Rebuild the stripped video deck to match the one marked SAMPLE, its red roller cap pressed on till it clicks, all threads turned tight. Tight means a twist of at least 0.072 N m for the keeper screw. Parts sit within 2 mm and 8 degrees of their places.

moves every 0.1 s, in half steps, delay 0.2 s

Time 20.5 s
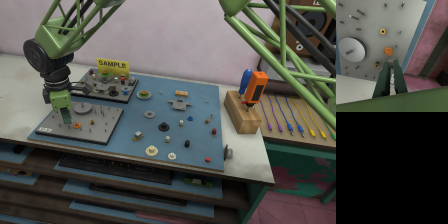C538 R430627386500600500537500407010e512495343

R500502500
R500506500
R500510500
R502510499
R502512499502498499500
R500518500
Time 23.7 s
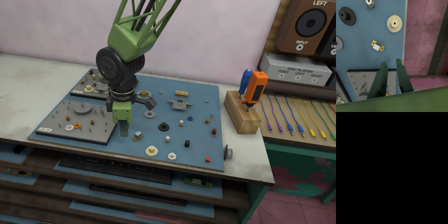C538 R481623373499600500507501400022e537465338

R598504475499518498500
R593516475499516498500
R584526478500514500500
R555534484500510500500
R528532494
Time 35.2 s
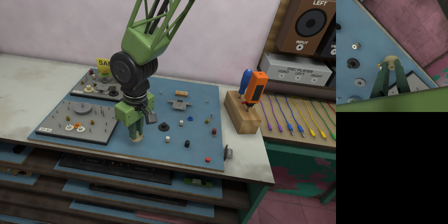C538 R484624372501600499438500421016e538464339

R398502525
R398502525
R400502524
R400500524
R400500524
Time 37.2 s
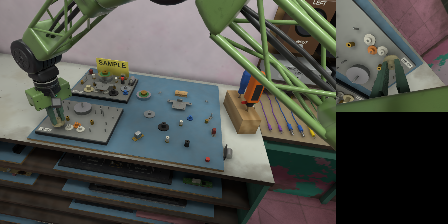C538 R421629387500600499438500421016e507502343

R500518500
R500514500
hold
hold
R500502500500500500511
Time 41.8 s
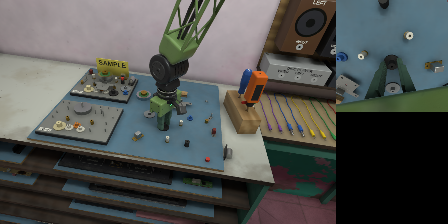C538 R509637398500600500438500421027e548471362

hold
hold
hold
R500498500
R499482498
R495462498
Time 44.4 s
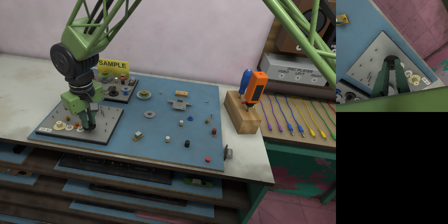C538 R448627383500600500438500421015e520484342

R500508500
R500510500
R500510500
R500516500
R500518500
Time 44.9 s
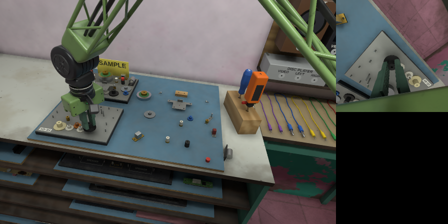C538 R448629383500600500438500421015e520485343

R500516500
R500512500
hold
R500502500
hold
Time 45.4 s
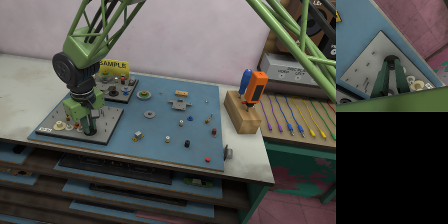C538 R448633383500600500438500421015e518487343

hold
R500500500500500500510
hold
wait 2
R500496500
R500478500
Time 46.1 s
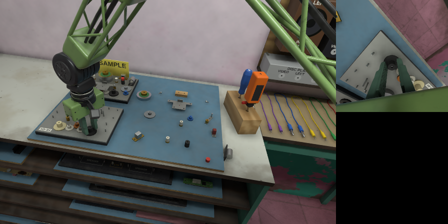C538 R448633383500600500438500421025e518487343

R504458503
R529446516
R556448536
R575464551
R586486556
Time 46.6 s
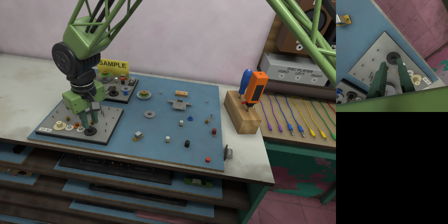C538 R450625385500600500438500421025e523482343

R590496559
R591500560
R590506559500500500500
R589512557
R584524555
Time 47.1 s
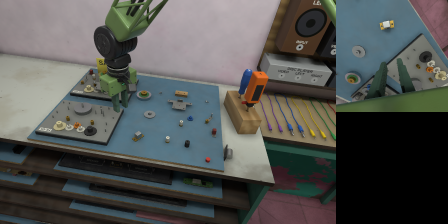C538 R473620400500600500438500421025e537473352

R574538549
R549544533
R524540515
R506524503
hold
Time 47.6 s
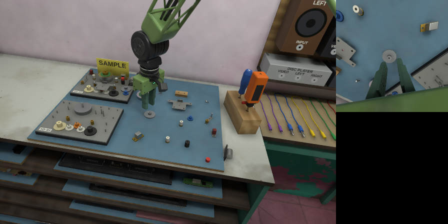C538 R494628414500600500438500421025e546474365

R500500500
hold
hold
hold
R500508500
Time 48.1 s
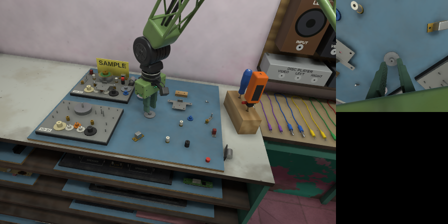C538 R495631415500600500438500421025e546476366

R501516502
R501522502
R500522500
R500518500
R500514500
hold
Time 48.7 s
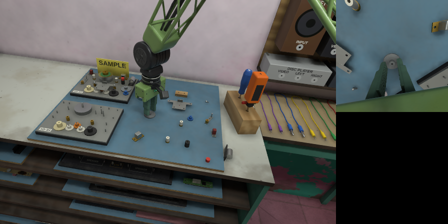C538 R495636415500600500438500421025e544479368

hold
R500500500
hold
R500500500500500500475
hold
hold
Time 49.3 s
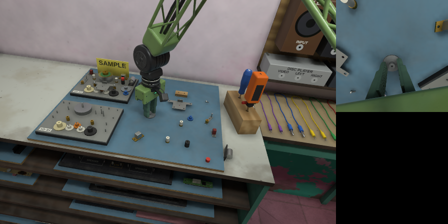C538 R495637415500600500438500421025e543480368

hold
hold
hold
R500498500
R500482500
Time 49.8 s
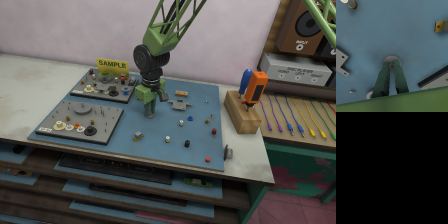C538 R495637415500600500438500421013e543480368

R494462497
R474450485
R450450470
R430466458
R420480452
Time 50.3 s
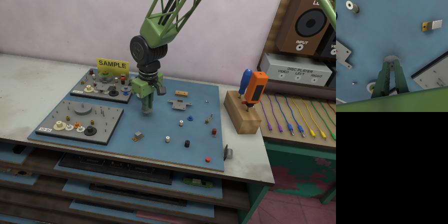C538 R491629413500600500438500421013e545476365

R415494450
R416498449
R417504451
R426506455
R450516470
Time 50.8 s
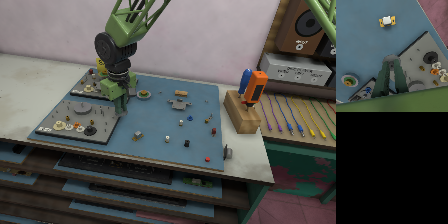C538 R469625399500600500438500421013e534477353

R474522485
R488518495
hold
hold
hold
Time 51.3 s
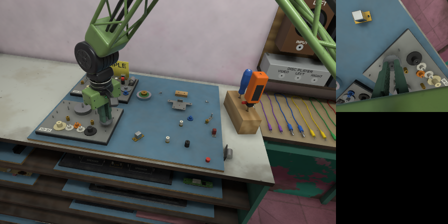C538 R459629393500600500438500421013e526482349

R502504499
R502506499
R500510500
R500510500
R500512500
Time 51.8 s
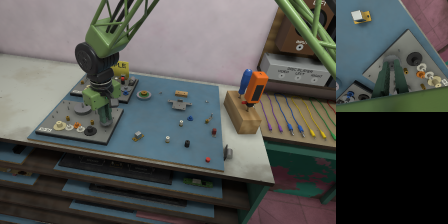C538 R459630393500600500438500421013e526482349

R500512500
R500512500
R500508500
R500504500
hold
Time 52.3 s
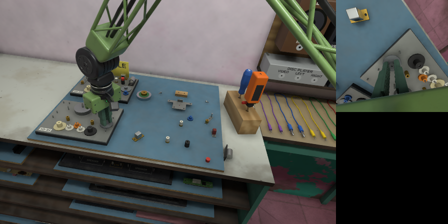C538 R459633393500600500438500421013e525484350

hold
R500500500500500500510
hold
hold
hold
R500498500
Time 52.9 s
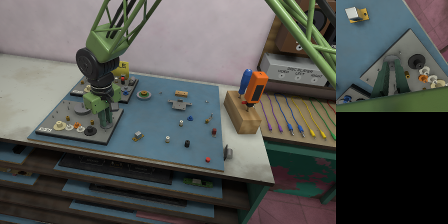C538 R459633393500600500438500421020e525484350

R500480500
R504460500500502500500
R533450507500510500500
R565452515500518500500
R586468522500524500500
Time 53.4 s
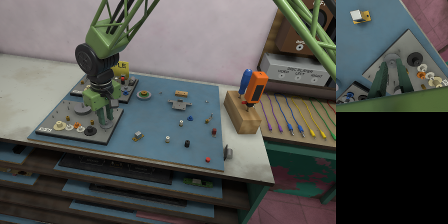C538 R459629393500600500438500422023e526482349

R594486523500528500500
R597498525500530500500
R602498525499530498500
R602498525499530498500
R599500524500530500500
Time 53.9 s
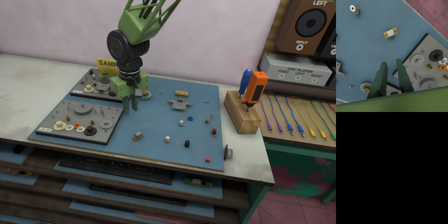C538 R482622399499600501421500438023e541470353

R599500524500530500500
R599500524499530498500
R599504524499530498500
R599508524500530500500
R594520523500528500500
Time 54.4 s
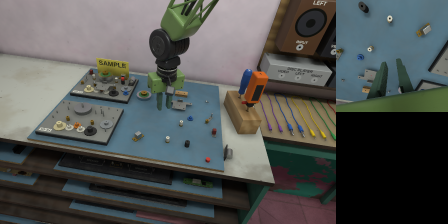C538 R510622406500600500407500464023e557463359

R581532520499524498500
R553540515499516498500
R526536506
R510522502502502499500
hold
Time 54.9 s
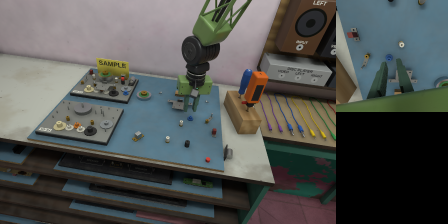C538 R533628412500600500401499487023e567463369

hold
hold
R498508501
R498516501
R498522501
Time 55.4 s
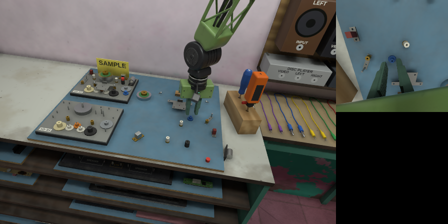C538 R534631412500600500401500488023e566464371

R500522500
R500520500
R500516500
hold
hold
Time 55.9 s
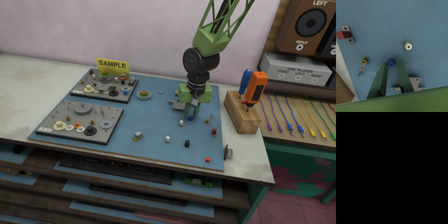C538 R534637412500600500401500488023e564468373

hold
R500500500500500500477
hold
hold
hold
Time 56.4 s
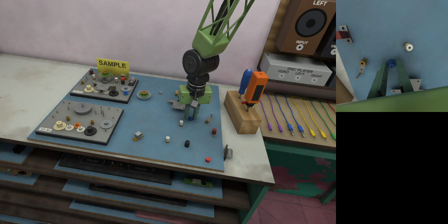C538 R534637412500600500401500488019e564469374

hold
hold
R500490500
R498470501
R481454494
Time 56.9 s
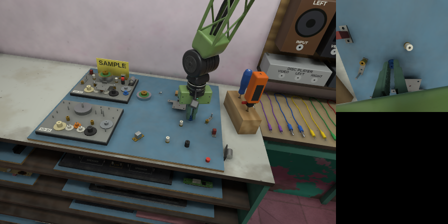C538 R534637412500600500401500488011e564469374

R451450481
R426460472
R412476467
R406490468
R405496467
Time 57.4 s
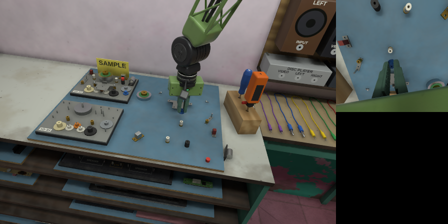C538 R522626407500600500401500488011e562463365

R404500465
R404502465
R402500466
R404500465
R404502465
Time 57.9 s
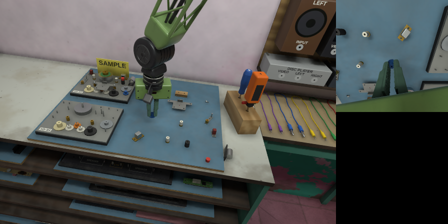C538 R495625398501600500401501488011e547467355

R405500467
R407500466
R410504467
R425512474
R455520483
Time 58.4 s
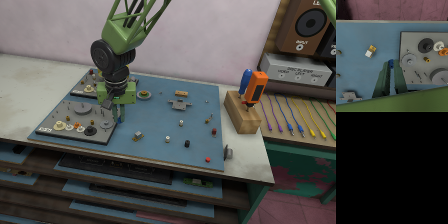C538 R471625389500600500401500488011e533474347

R480520492
R493510499
hold
hold
hold
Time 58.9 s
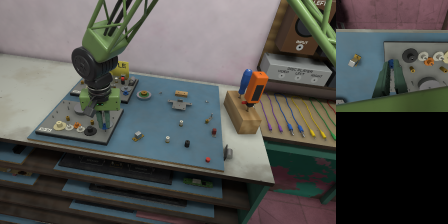C538 R460629385500600500401500488011e526479344

R502504499
R502508499
R500510500
R500510500
R500512500
R500512500
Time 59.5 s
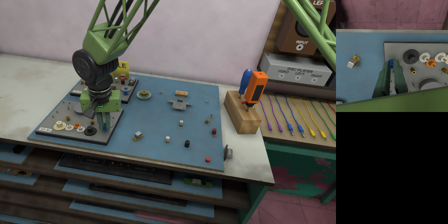C538 R460631385500600500401500488011e525480345

R500510500
R500508500
hold
R500502500
hold
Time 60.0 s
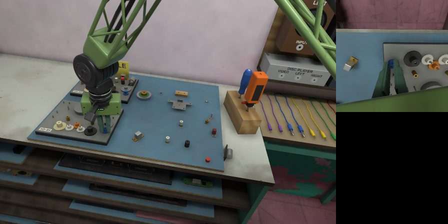C538 R460634385500600500401500488011e524482346

hold
R500500500500500500510
R500500500500500500509
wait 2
R500496500
R500478500
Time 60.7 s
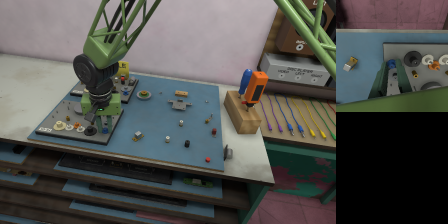C538 R460634385500600500401500488020e524482346

R505458504500498500500
R530448522500484500500
R558454544500468500500
R574470558498458501500
R581488563499452498500
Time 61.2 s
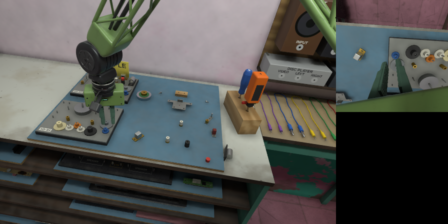C538 R464625388500600501402500479020e529477345

R585498566499450498500
R587498565500450500500
R586500568500452500500
R585500566500452500500
R585500566502450499500
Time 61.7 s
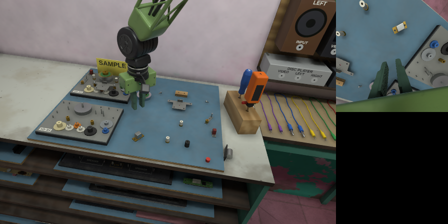C538 R488622406500600500422499437020e543471356

R586500568502450499500
R586502568500452500500
R583508567500452500500
R579520562502452499500
R573534556501458497500
